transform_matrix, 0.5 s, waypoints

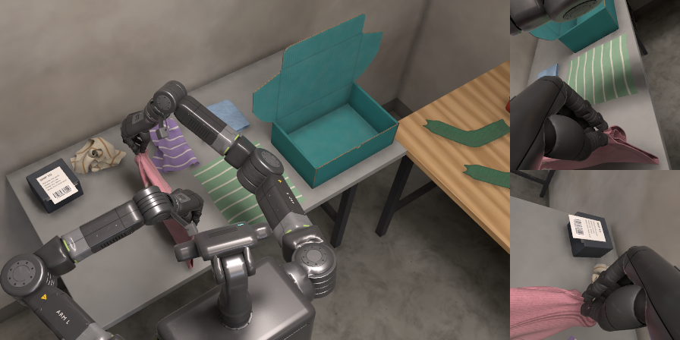R 650 -102 210, 0 -1 -100, 53 85 0, 0, tips 16 38 125, 22 52 126, 4 51 126, -12 47 121, -28 49 109. L 358 -98 211, 1 0 -100, -31 95 -1, 0, tips 15 -39 125, 22 -52 126, 3 -50 127, -12 -48 122, -27 -49 109. Base. Camera -396 280 1560, 48 -36 -80, -57 -82 3
right matrix: -0.846 0.534 0.003 0.650 0.534 0.846 -0.007 -0.102 -0.006 -0.004 -1.000 0.210; gripper: 0.000; thumb: 0.016 0.038 0.125; index: 0.022 0.052 0.126; middle: 0.004 0.051 0.126; ring: -0.012 0.047 0.121; little: -0.028 0.049 0.109
left matrix: -0.951 -0.310 0.009 0.358 -0.310 0.951 -0.004 -0.098 -0.007 -0.007 -1.000 0.211; gripper: 0.000; thumb: 0.015 -0.039 0.125; index: 0.022 -0.052 0.126; middle: 0.003 -0.050 0.127; ring: -0.012 -0.048 0.122; little: -0.027 -0.049 0.109
base: 0.000 0.000 0.000

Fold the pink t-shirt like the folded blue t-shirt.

right matrix: -0.840 0.543 0.000 0.648 0.543 0.840 -0.004 -0.052 -0.002 -0.004 -1.000 0.160; thumb: 0.022 0.086 0.095; index: 0.018 0.024 0.111; middle: 0.005 0.036 0.118; ring: -0.012 0.048 0.122; little: -0.028 0.050 0.109
left matrix: -0.951 -0.310 0.007 0.356 -0.310 0.951 -0.002 -0.048 -0.006 -0.004 -1.000 0.161; thumb: 0.022 -0.087 0.095; index: 0.018 -0.022 0.110; middle: 0.006 -0.034 0.118; little: -0.027 -0.050 0.109
